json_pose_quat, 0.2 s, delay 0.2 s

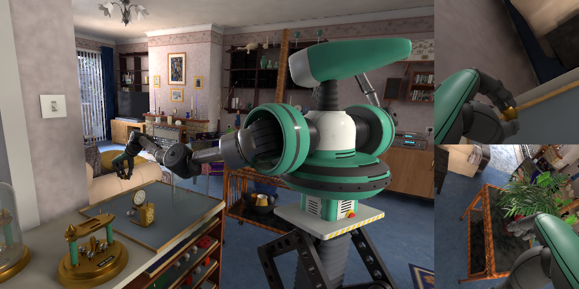R 379 -427 1321, -1 -1 -100, 100 -1 -1, 96, tips 15 -12 123, 21 106 124, 4 106 125, -13 107 122, -28 104 102. L 669 500 925, -1 -1 -100, -78 -62 1, 15, tips 15 -31 124, 24 -60 126, 6 -61 125, -10 -43 56, -22 -42 51. Base. Camera -452 642 1332, 85 -47 -22, -48 -88 4
{"right": {"position": [0.379, -0.427, 1.321], "rotation": [0.001, 0.711, 0.703, -0.007], "gripper": 0.096, "thumb": [0.015, -0.012, 0.123], "index": [0.021, 0.106, 0.124], "middle": [0.004, 0.106, 0.125], "ring": [-0.013, 0.107, 0.122], "little": [-0.028, 0.104, 0.102]}, "left": {"position": [0.669, 0.500, 0.925], "rotation": [0.004, 0.900, -0.436, -0.001], "gripper": 0.015, "thumb": [0.015, -0.031, 0.124], "index": [0.024, -0.060, 0.126], "middle": [0.006, -0.061, 0.125], "ring": [-0.010, -0.043, 0.056], "little": [-0.022, -0.042, 0.051]}, "base": [0.000, 0.000, 0.000]}

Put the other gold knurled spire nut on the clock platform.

{"right": {"position": [0.380, -0.426, 1.323], "rotation": [0.002, 0.711, 0.703, -0.006]}, "left": {"position": [0.670, 0.500, 0.927], "rotation": [0.003, 0.900, -0.436, 0.000], "gripper": 0.001, "thumb": [0.017, -0.041, 0.121], "index": [0.022, -0.054, 0.124], "middle": [0.006, -0.056, 0.123], "little": [-0.021, -0.042, 0.051]}, "base": [0.000, 0.000, 0.001]}
